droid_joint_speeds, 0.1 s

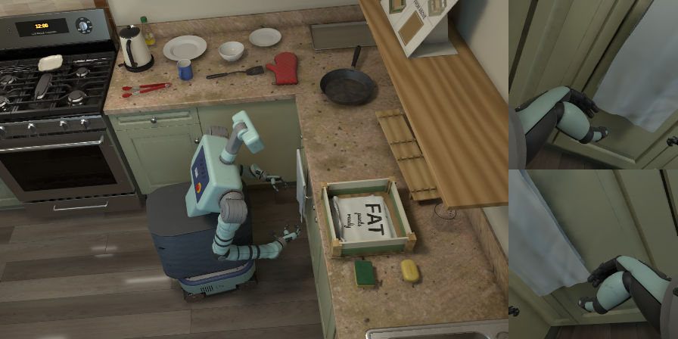R joints 4 1 -1 93 114 -39 -21, 453 -96 445, 29 93 -22, 96 -29 0, 29, tips 12 19 104, 18 60 105, 4 60 105. L joints 8 15 0 89 -76 45 137, 464 164 445, 20 -95 -22, -98 -21 0, 28, tips 13 -19 104, 18 -60 105, 3 -59 105. Torso joints 25. Base. Camera 110 -1339 2421, 9 65 -76, 97 -21 -7

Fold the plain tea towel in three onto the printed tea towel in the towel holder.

[0.11, 0.12, -0.10, -0.07, 0.20, 0.41, -0.23, 0.65, 0.000, 0.000, 0.000, 0.000, 0.000, 0.000, 0.000, 0.000, 0.000, 0.44, 0.26, 0.02, -0.45, 0.05, 0.33, -0.06, 0.66, 0.000, 0.000, 0.000, 0.000, 0.000, 0.000, 0.000, 0.000, 0.000, 0.001, 0.000, 0.000, 0.00]
